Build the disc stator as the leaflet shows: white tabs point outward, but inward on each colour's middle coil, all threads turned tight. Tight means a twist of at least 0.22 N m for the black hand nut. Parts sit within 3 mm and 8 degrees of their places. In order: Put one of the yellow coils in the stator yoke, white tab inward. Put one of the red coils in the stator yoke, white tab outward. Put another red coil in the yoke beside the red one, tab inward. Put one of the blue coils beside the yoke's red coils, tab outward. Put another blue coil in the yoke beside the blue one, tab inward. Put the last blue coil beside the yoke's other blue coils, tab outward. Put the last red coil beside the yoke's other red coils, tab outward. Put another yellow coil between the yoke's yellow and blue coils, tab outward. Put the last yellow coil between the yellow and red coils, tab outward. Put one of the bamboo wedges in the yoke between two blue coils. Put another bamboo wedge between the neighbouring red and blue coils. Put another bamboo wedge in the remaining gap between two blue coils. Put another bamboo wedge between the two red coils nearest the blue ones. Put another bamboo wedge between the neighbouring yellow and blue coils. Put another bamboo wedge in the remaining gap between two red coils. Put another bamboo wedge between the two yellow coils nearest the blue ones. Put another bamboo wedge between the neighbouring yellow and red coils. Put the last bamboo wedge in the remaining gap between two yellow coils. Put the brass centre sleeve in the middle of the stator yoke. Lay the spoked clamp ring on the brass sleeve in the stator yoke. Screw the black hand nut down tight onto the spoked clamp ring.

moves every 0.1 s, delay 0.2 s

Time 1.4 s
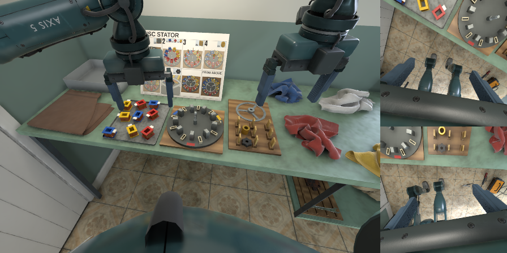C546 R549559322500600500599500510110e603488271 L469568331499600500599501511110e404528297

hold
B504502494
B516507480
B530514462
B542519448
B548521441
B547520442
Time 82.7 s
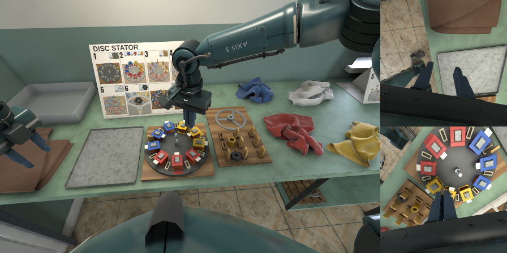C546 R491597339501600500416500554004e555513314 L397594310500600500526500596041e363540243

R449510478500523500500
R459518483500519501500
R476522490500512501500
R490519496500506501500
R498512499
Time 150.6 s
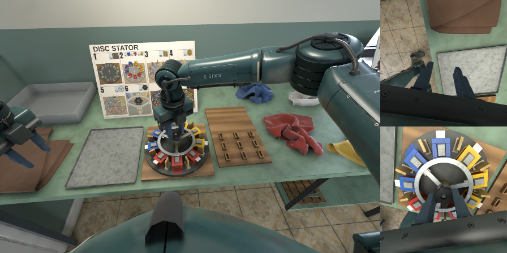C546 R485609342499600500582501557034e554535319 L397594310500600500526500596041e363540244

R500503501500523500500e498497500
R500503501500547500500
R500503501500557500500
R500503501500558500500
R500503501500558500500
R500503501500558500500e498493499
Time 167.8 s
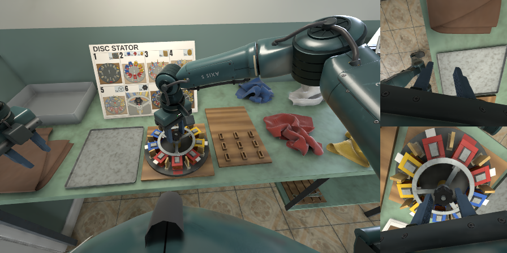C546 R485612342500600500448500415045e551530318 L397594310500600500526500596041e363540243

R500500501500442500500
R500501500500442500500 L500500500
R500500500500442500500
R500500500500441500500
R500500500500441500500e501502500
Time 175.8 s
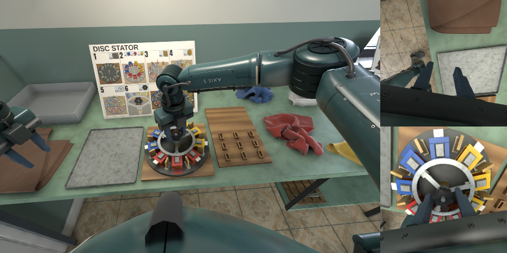C546 R485612342499600500583500556044e554537319 L397594310500600500526500596041e363540243

hold
hold
R501500500500504500500
R501500500500523500500
R501500500500544500500
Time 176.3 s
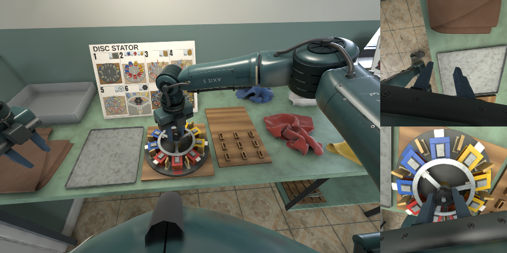C546 R485612342499600500584501554034e554537319 L397594310500600500526500596041e363540243

R500500500500554500500e497495500
R500500500500557500500
R500500500500557500500
R500500500499556500500
R500500500499556500500
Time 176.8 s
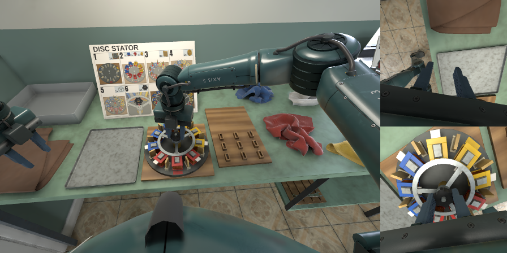C546 R485612342500600500596501473034e553535319 L397595310500600500526500596041e363540243

R499500500500557500500e497492499
R499500500499557500500
R499500501499557500500
R499500501500556500500
R499500501500556500500
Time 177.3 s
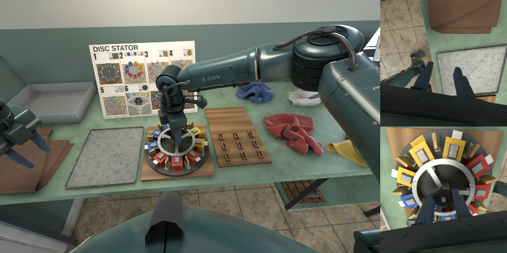C546 R485612342500600500513500401034e552532318 L397595310500600500526500596041e363540244

R499500501500556501500
R499500501500557501500
R499500502500557501500e496492499
R499500502500556501500
R499500502500556501500
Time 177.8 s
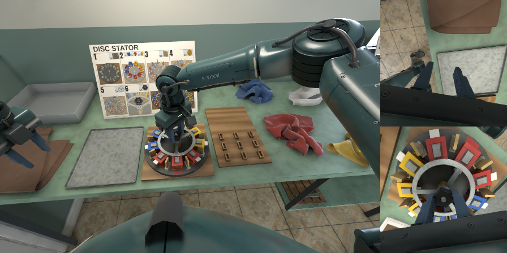C546 R485612341500600500420500440034e551529318 L397594310500600500526500596041e363540244

R499500502500556501500
R499500502500557500500
R499500502500555500500
R499500502500547500500
R500500502500537500500e496492498
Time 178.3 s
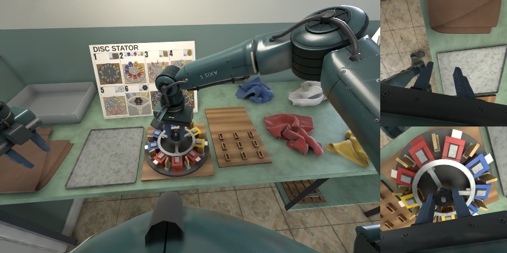C546 R485613341500600500408500538034e549526317 L397595310500600500526500596041e363540244

R500500502500527500500
R500500502500519500500
R500500502500511500500
hold
hold
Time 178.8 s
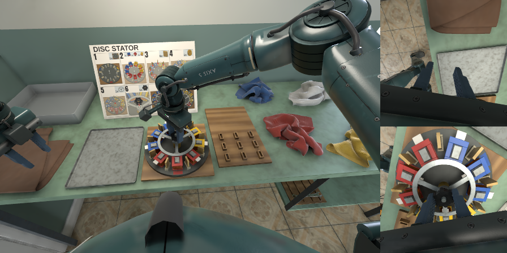C546 R485613342500600500433500574034e547524317 L397595310500600500526500596041e363540244

R500500500500500500500
hold
hold
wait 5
R500500500500500500511
hold
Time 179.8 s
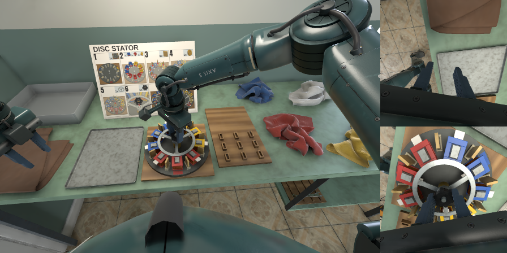C546 R485613341500600500433500574034e547524317 L397595310500600500526500596041e363540243

hold
hold
hold
R500493500500501500500
R500481501
R511475500501493500500
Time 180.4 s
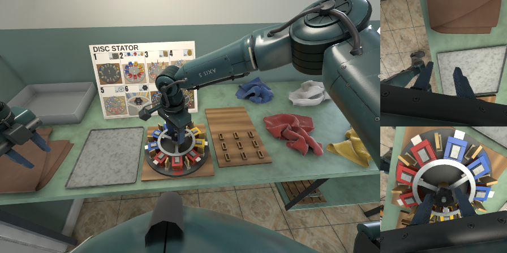C546 R485613341500600500433500574045e547524317 L397595310500600500526500596041e363540243

R527476497500482500500
R537482495500472500500
R541489495500465500500
R542494494500461499500
R541496494500461499500
